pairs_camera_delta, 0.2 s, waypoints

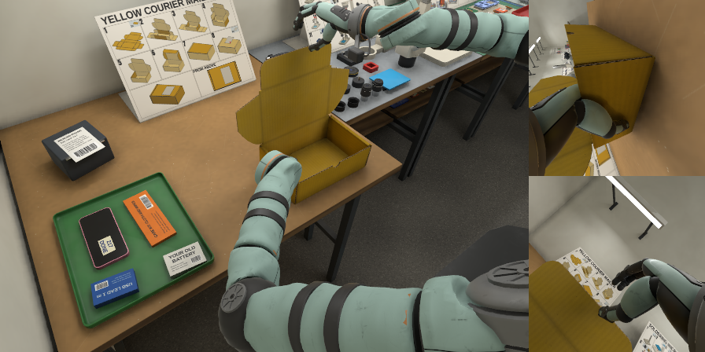R 89 -300 752, -49 23 84, -58 -81 -12, 40, tips 12 13 104, 18 66 105, 4 66 105. L 22 -9 868, -48 12 87, -77 40 -49, 6, tips 13 -31 104, 18 -49 105, 3 -50 105. Base. Camera 647, 0 -69 -72

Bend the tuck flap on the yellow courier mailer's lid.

R: position x=+0 y=+7 z=+8 rotation rx=-0.1 ry=+0.0 rz=+0.0 grip=-4 thumb thumb_x=+0 thumb_y=+4 thumb_z=+0 index index_x=+0 index_y=-4 index_z=+0 middle middle_x=+0 middle_y=-4 middle_z=+0 | L: position x=-1 y=+4 z=+4 rotation rx=+0.6 ry=-0.6 rz=+0.4 grip=-6 thumb thumb_x=+2 thumb_y=-11 thumb_z=-4 index index_x=+0 index_y=+5 index_z=-2 middle middle_x=+0 middle_y=+1 middle_z=-1 | base forward=+0 left=+0 turn_left=+0.0
